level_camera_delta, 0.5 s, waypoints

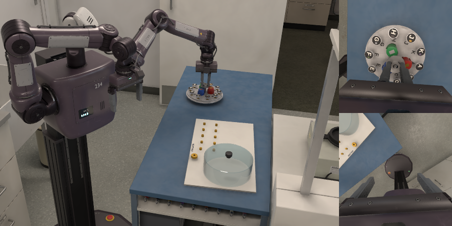R -147 735 1308, 0 100 0, -71 0 -71, 110. L 205 987 1978, 0 100 0, 100 0 -4, 22. Base. Camera 1952, 1 51 86, 100 -1 0

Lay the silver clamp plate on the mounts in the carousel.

R500500500500500500500 L499509500500500500511 B500500500
